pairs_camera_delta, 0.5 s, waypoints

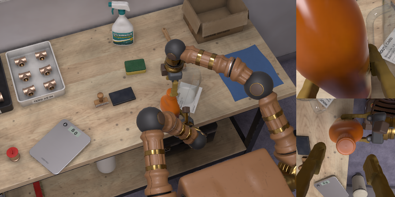R 90 -52 1672, -1 54 84, 16 83 -54, 62. L 90 62 1839, -46 -46 76, 87 -40 28, 60. Camera 1697, 1 -55 -84

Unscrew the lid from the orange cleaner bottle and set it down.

R: position x=+0 y=+26 z=+40 rotation rx=-0.4 ry=-0.3 rz=+0.1 | L: position x=+1 y=-1 z=-2 rotation rx=+0.7 ry=+0.1 rz=+0.0 grip=-9
